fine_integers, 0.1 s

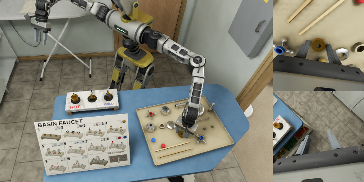R 498 -318 297, 46 12 -88, 24 -97 0, 52. L 300 648 22, 0 0 -100, 12 -99 0, 51. Base. Camera 922 748 1040, -52 -38 -76, -63 77 5
49785,-31833,29656,-29618,-3616,-7552,5160,29978,64833,2161,31355,1917,-23,5117,0,0,0

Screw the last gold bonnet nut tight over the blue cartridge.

49794,-31859,29627,-29618,-3615,-7552,5160,29958,64825,1861,31361,1905,0,5117,0,2,2
